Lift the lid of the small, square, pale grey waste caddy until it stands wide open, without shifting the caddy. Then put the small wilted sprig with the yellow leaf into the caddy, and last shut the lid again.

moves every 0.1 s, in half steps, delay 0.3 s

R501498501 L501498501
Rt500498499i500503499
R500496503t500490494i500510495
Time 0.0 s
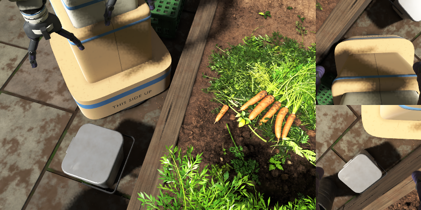C561 R422648375500600500588500547126t500426646i500574647e379555355 L477631402500600500411500453126t500575646i500426647e501591462

Rt500481488i500520489
Rt500477483i500524484
Rt500483486i500519486
Ri500511491
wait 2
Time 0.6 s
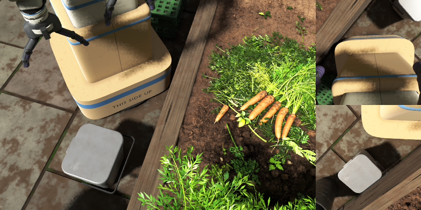C561 R422647376500600500588500547126t500404632i500595635e379555355 L477631402500600500411500453126t500575646i500426647e501591462

R503496500499502499500t500501501i500499501 L506496500t500499500i500501500
R511488495497512491500t500512510i500487509 L541496489493498496500t500488500i500512500
R522480488496524481500 L580494477488498493500
R526474484495530474500t500513510i500489507 L597492472485498492500t500489500i500511500
R527472485495530474500t500512509i500492505 L591492472486498494500t500493500i500511500
R526472487495530474500t500511507i500486508 L586494475488498493500t500494500i500511500
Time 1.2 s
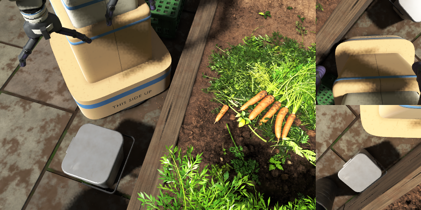C561 R422647375501600500589499546126t500400627i500601630e378555355 L478631402500600500411500453126t500573646i500427647e503591462

R526474487495530474500t500511506i500486508 L584496476489498491500t500495500i500511500
R527474485495530474500t500510504i500487506 L584494476488498493500t500494500i500511500
R529474487495530474500i500488503 L584494476488498493500t500493500i500511500
R529472487495530474500t500505501i500490501 L586494475486498491500t500492500i500510500
R526474487495530474500t500504500i500487500 L586494475486498491500t500492500i500505500
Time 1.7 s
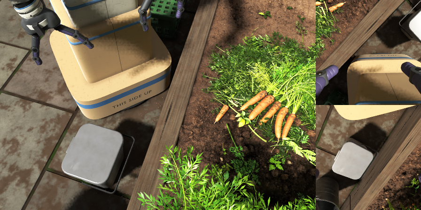C561 R430641371523597492596478519126t500422644i500579644e367554356 L504630393507599488413500451091t500556646i500448647e512591464

R527474488495530474500t500506500i500488500 L583494474488498493500t500492500i500503500
R529474487495530474500t500510500i500488500 L583494474488496493500t500493500
R529474487494528473500t500510500i500488500 L583494474488496493500t500499500i500511499
R529474487494530473500t500508500i500488500e480516519 L586494475486498491500t500497500i500501500
R527474488495530474500t500507500i500490500 L584494476486498491500
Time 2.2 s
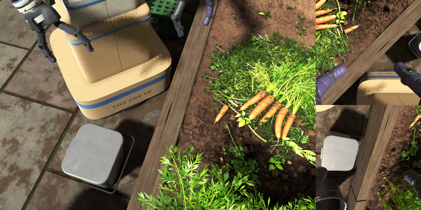C561 R437635367539590482592460497114t500431646i500562647e359556359 L524629387513597478413500450069t500546647i500460647e517591465

R530472488495530474500t500507500i500495500 L584494476486498491500
R529474487494530473500t500508500i500497500 L584494476488498493500
R529474487494530473500t500509500 L583494474488496493500
R530474485494530473500t500499500i500495500 L584494473488496493500
R530474485492530474500t500507500i500482498 L584494473486498491500
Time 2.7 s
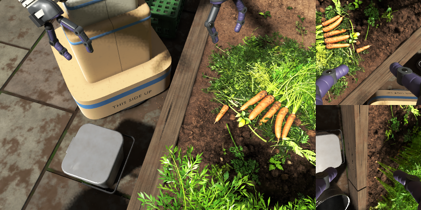C561 R446628362552578465574439474081t500446646i500545647e354561364 L548628379520592467415500448061t500540647i500462647e518589462

R530474485492532474500t500503500i500501500 L584494476488498490500
R529476487494530476500i500505500 L579494479489498491500
R517484492495520486500t500501500 L550494486
L517496495496500498500
R501496501497502497500
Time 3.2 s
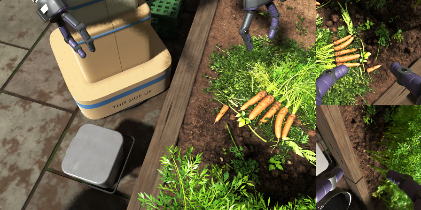C561 R454622358556564447550423459062t500456646i500534646e362573371 L570627372527587458416500446061t500539647i500462647e521586455

hold
R501498501
hold
hold
hold
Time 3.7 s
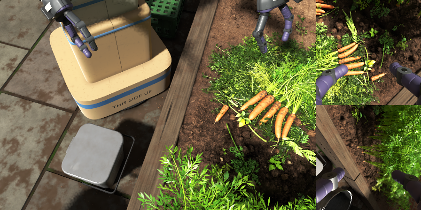C561 R456620357555559441540419457069t500456646i500543646e367577374 L577627370529585456416500446061t500539647i500462647e523584453

hold
R500494503 L499496501
R498492504 L500494503
hold
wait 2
R500500503 L499500501
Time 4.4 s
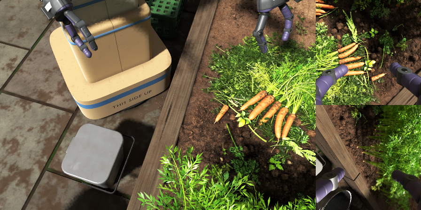C561 R456619357555559441540419457069t500456646i500543646e367577374 L577626370529585456416500445061t500539647i500462647e523584453

R500506503e504504493 L499506501e508508503
R498516504e506516492 L499516501e510518502
R500526503e503530494 L500526503e504530499
R500534503e501540499 L499534501500500500500e500538497
R499544501e500546500 L499546501e500544497
R497552503501500501500e499546499 L499552501e500546497
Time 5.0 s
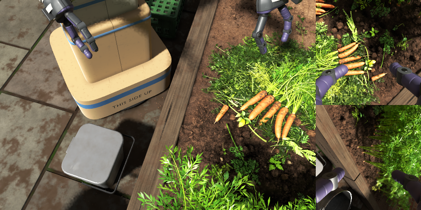C561 R456622357555559441540419457069t500456646i500543646e368579374 L577629370529585456416500445061t500539647i500462647e524586454

R497550503e499546499 L499550501e500546497
R500542503e501546499 L499542501e500544497
R500536503e503546497 L499536501e502544496
R500538503e503546497 L499538501e502544496
R500540503e501546499 L499540501500500500500e503544497
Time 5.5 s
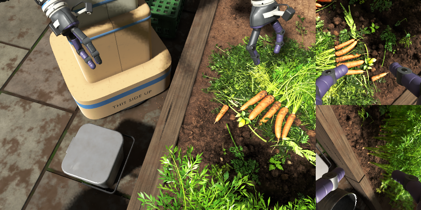C561 R456634357555560442541420456069t500456646i500543646e368590374 L577641371529585456416500445061t500539647i500462647e524598454

R500540503e503546500 L499540501e503544497
R500536503e503546497 L500536503e502542496
R499534501e503546497 L499536501e502544496
R500540503e501548499 L499540501e502546496
R500538503e503546500 L500538500e502544496
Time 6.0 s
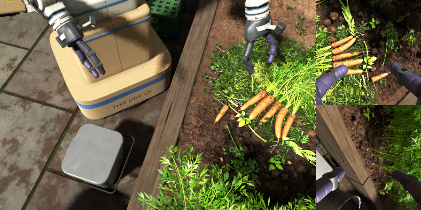C561 R456645357555560442541420456069t500456646i500543646e368603374 L577652371529585456416500445061t500539647i500462647e524610454

R500536503e503546500 L500536503e502544496
R499538501e501546499 L499538501e503544497
R500538500e503546497 L499538501e503544497
R500538500e504546499 L500538500e502544496
R500538503e503548500 L501538501e502546496
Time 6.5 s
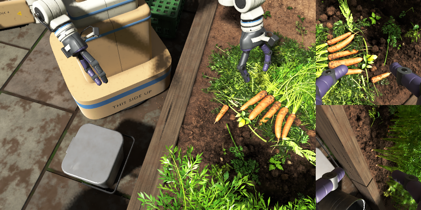C561 R456656358555560442541420456069t500456646i500543646e369615374 L577663371529585456416500445061t500539647i500462647e524621454

R499536501e503548500 L500538500e502546496
R499536501e503548500 L499536501e502544496
R500538500e503548500 L499538501e502546496
R501536501e503548503 L500536500e502546496
R500538503e500552506 L500538500e502546496
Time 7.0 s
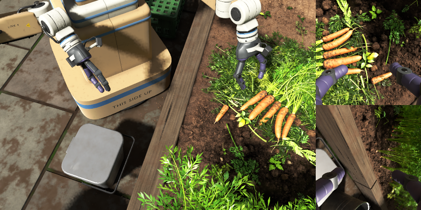C561 R456666357555560442541420456069t500456646i500543646e370627375 L577674371529585456416500445061t500539647i500462647e524633453

R499534501e500552508 L500532500e504546496
R500526500499500499500e501552510 L500524500e504546496
R501518501e503542509 L500516500e503536494
R500506500e503522506
L501496499499500499500
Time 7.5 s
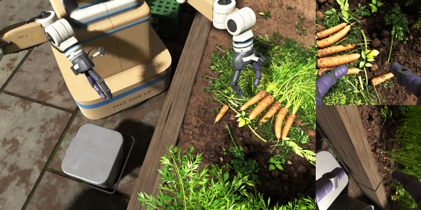C561 R456677357555560442541420456069t500456646i500543646e370641376 L577684370529585456416500445061t500539647i500462647e524645453

hold
hold
hold
R517536495505504506500e508506509 L499516501
R536576488512508510500e518512519 L500532500
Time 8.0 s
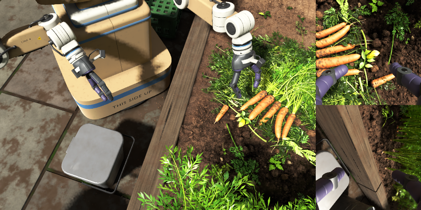C561 R456679357556559442540419457069t500456646i500543646e370646378 L577686370530585456416501445061t500539647i500462647e524650452

R542598486516510515500e528514515 L501540499
R540596487516510515500e535510508 L501538499
R540596487518510513500 L501538499501502499500
R542598486518510513500 L503538500
R539596486514508512500 L503538500
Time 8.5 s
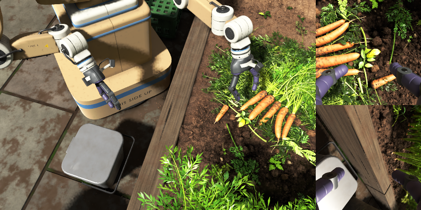C561 R462692355549566443543425450069t500456646i500543646e374648381 L577691370529585456416501445061t500539647i500462647e524650453

R542596486510504507500 L501538499
R544598486 L501538499
R542596486 L501536499
R526590484 L500522500
R508580485
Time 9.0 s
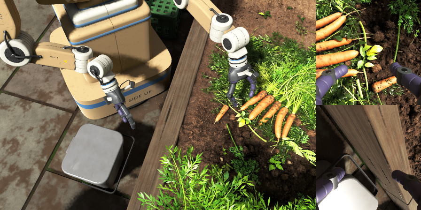C561 R472718350537577447546436438069t500456646i500543646e388652387 L578702369529585456416501446061t500539647i500462647e524650453

R494564481 L499498501501502499500
R488534473
R488508467
R492496480 L499496501
hold
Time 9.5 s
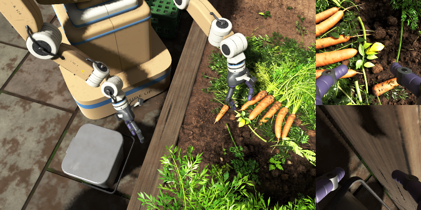C561 R477740346537577448546437438069t500456646i500543646e409649392 L578708369529585456416502446061t500539647i500462647e524650452

hold
hold
Rt500500499
hold
R499496499
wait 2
Rt500501500
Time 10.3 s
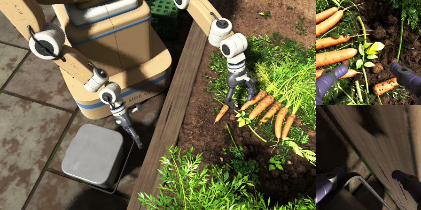C561 R476742342537578449546437438070t500456646i500543646e411648390 L578708369529585457415502447061t500539647i500462647e525650452

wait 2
R501472499
R501440499e433514475
R496418501t500501501e418512470
R486412505
R474412508
R463420510
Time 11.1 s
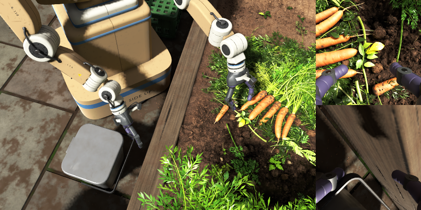C561 R476736341537577449546437438070t500456646i500543646e404649388 L578708369529585457415502447061t500539647i500462647e524650452

R453430517
R441436519
R437450521
R439464519500500500500e438486487
R451478515
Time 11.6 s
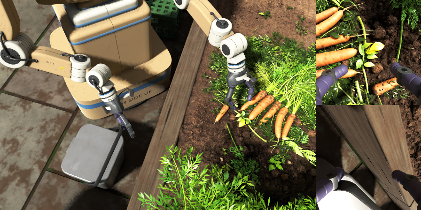C561 R469715344537578449546437438069t500457647i500543646e384650383 L578708369529585457415502447061t500539647i500462647e525650452

R471488510t500500499
R496494525
R517496544t500496499i500504500
R489490541500492500500t500484500i500515500
R438482522500478500500t500474500i500527500
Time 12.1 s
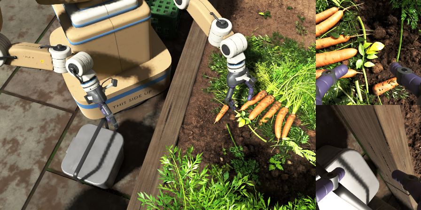C561 R456707348537578449546437437069t500457646i500543646e370648381 L578708369530585457415502447061t500539647i500462647e524650452

R404490500499468499500t500471499i500527499e373442476
R396506485499464499500t500482498i500521497e375422466
R398520475500464500500t500492498e398416464
R399526471501462501500t500496498e418416468
R415528456501462501500t500496499e447428464
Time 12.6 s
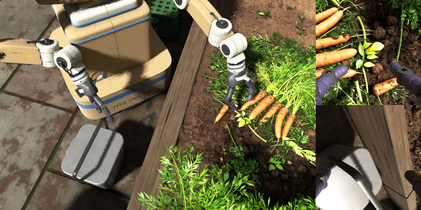C561 R447705354543577454554437444119t500431646i500567647e358643379 L578707369530585456415502447061t500539647i500462647e524650452

R440528439501462501500t500499500
R463528417501462501500
R482524407501462501500
R495512433503474500500
R500502470
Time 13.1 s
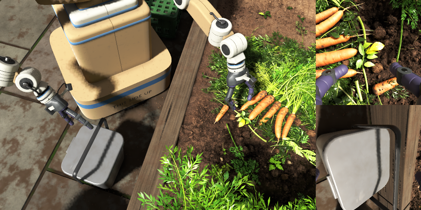C561 R425712344556578470569437465126t500420644i500578644e340624370 L578708369530585457415502447061t500539647i500462647e525650452

hold
hold
hold
R500496500
R500500500500502503500
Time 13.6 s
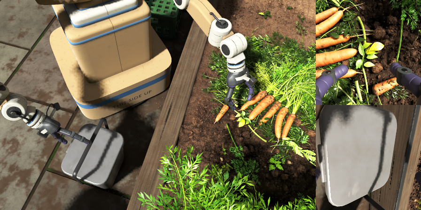C561 R423716331560578482575437477126t500421644i500578644e344623364 L578707369530585457415502447061t500539647i500462647e524650452

R497508503503504509500
R498512504502506511500
R500514503503504509500
R504516502
R507520499
R510522499499500499500
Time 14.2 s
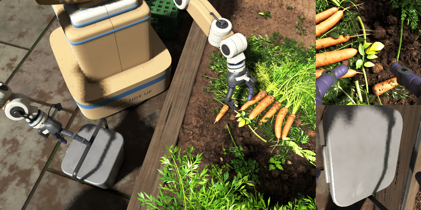C561 R423718332555581481577442474126t500421644i500578644e346624364 L578708369530585457415502447061t500539647i500462647e525650452

R508526500499500499500i500495503
R506528500499500499500i500491505
R506526500499500499500t500501500i500486507
R504530502500500503500t500503501i500490505
R501538501504500513500t500508503i500498501
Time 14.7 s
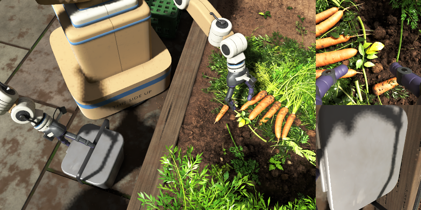C561 R425724331556580481576440474126t500420643i500590638e350628365 L578708369530585457415502447061t500539647i500462647e524650452

R501540501509500522500t500506503i500494504
R503530503509500527500i500486510
R503522503509500530500t500505503i500488510
R504520502512500533500t500507503
R504516502513500532500
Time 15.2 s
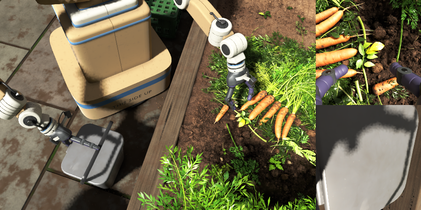C561 R427729330554582482578443474126t500423644i500607624e356632364 L578708369530585457415502447061t500539647i500462647e525650452

R503512503512500530500
R500512503509500527500
R498512504509500527500
R494512505509500524500
hold
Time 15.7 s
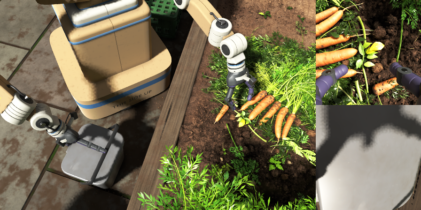C561 R430730329538592487587460471126t500416641i500613618e364631360 L578708369530585457415502447061t500539647i500462647e525650452

R494518505505500514500
hold
hold
hold
R496510504503500506500t500507504i500490510
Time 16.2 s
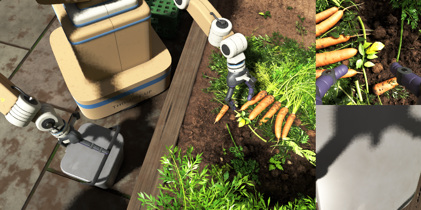C561 R430729329531594489590467470126t500415640i500613618e368631357 L578708369530585457415502447061t500539647i500462647e525650452

R498502504501500501500t500501501i500499502e509496495
R504494502499500499500t500498498i500501499
R507484499499500496500t500496497i500501499
R511474498497500491500t500490492i500500501
R510468496495500489500t500485486i500496504
R496474501t500485486i500494506
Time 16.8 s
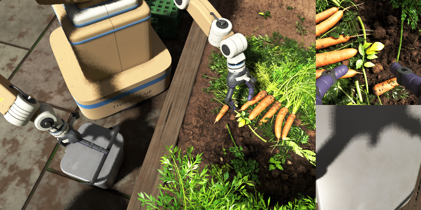C561 R430729329533593488589465470126t500413639i500611620e366630357 L578708369530585457415502447061t500539647i500462647e525650452

R484482507500500497500t500493493i500494506
R486490505t500498498i500497502
Rt500498499i500500499
Rt500498499
R500498503i500503497
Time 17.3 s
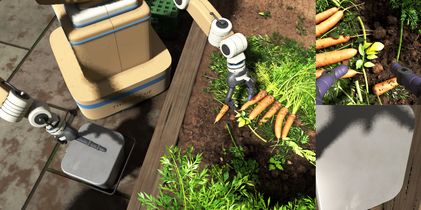C561 R431723329539591486586458471126t500400627i500603629e361627358 L578707369530585457415502447061t500539647i500462647e524650452

R497498503499500499500t500506505i500496501 L500502500i500501500
R483502508495500489500t500512510i500490505 L504520493499498499500t500493498i500511498
R467504514494500479500t500511509 L509542486t500496500i500503500
R456506517491500473500t500513510i500493503 L509554483501498499500t500489498i500515497
R457504516491500473500t500513509i500489507 L511554482501498499500t500501501i500497501
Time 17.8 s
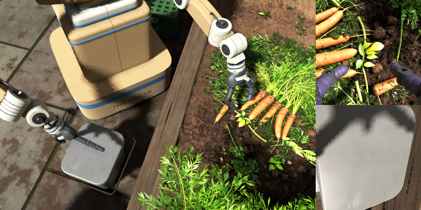C561 R429723329540591486586458471126t500399627i500599633e359627358 L578708369530585457415502447061t500539647i500462647e525650452

R454506515490500474500t500513508i500487508 L513552479
R456506517488500473500t500512506i500488508 L514550476i500493501
R456506517490500471500t500509503i500487505 L508542476
R460506516490500474500t500507501i500487502 L506524492e551414417
R477504511493500484500t500504500i500488501 L505506506e534440449
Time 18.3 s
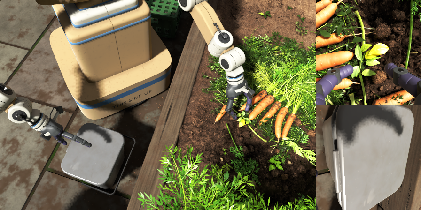C561 R421724332556581481576441474126t500418642i500584641e347627366 L581720365531585458416504445046t500533646i500470646e529645443

R494502505t500503500i500489500 Le515474481
R504500499t500507500i500489500 Lt500499499
Rt500510500i500489500 Li500498500
R504498499t500510500i500489500
R506496500t500508500i500496500
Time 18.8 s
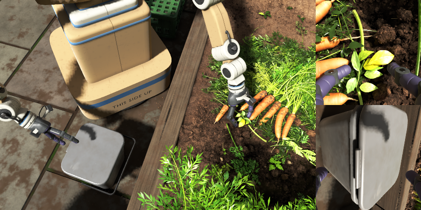C561 R413726335571567476563426479115t500431646i500563647e343630373 L583727361532585457416503445053t500536647i500466646e539630428

R506496500t500507500i500496500
R504496499t500507500 Li500497501
Rt500498500i500496500
Rt500507501i500482499
R501498501t500503500i500499500
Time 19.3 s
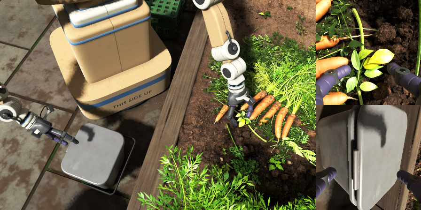C561 R414726335570567476563426479088t500445646i500551647e344630373 L583727361531585457416504446053t500536646i500466646e539630427

Rt500502500i500501500 Li500497500
R503496500t500500499i500508500 Lt500495500i500504500
R510496499 Li500505500
R517498498 Li500505500
R517496498 Lt500501500i500505500
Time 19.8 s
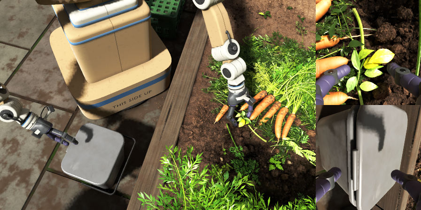C561 R415726335570567476564426479074t500451647i500542647e344630373 L583727361531585457416504446054t500536646i500465647e539630428

R514492498 Lt500501500i500505500
R509486497 Li500506500
R504482499500502500500 Li500506500
R504480499 Li500506500
R507478499 Li500506500
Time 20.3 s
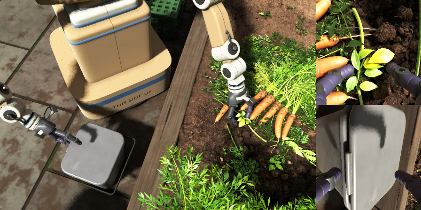C561 R418726334570567476563426479079t500451646i500547647e346631372 L583727361531585457416503446047t500535646i500472647e539630428

R510472499 Lt500498500i500503499
R513466496t500501500 Lt500494500i500507498
R526454492501500504500
R536444488504500510500 Lt500494499i500506498
R547430483505500514500t500501500 Li500507498
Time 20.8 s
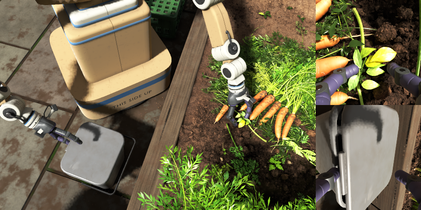C561 R419721333570567476563426478080t500451646i500547647e343628371 L583727361531585457416503446041t500536646i500478647e539630428

R552422482505498517500
R561418481506498519500
R567420478508500520500
R574428474508500520500
R580432472508500520500e591488434
